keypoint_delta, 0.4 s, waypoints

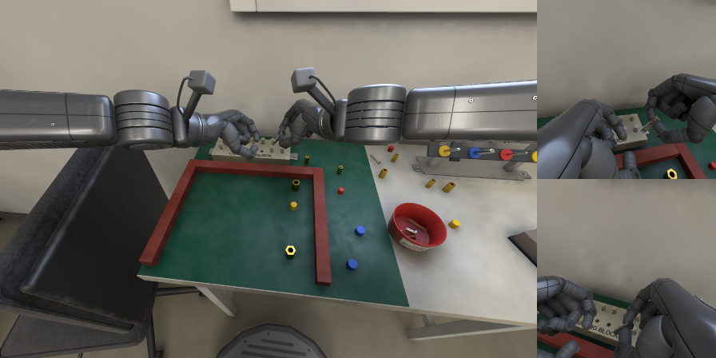R 19 296 372, -58 80 14, 9 -11 99, 0, tips 18 35 106, 19 53 108, 7 46 63, -10 42 56, -22 42 51. L -28 302 346, 68 73 -5, -7 0 -100, 8, tips 18 -31 106, 18 -63 107, 7 -44 74, -10 -40 66, -21 -39 60. Base. Camera 407, -2 76 65, 100 2 0

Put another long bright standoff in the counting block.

R417523551603544479589544477t501506498i501495497m500499501r500500500l501499501 L466470444439544520433544512t500499501i500500501m500500500r500500500l499499499 B500499500
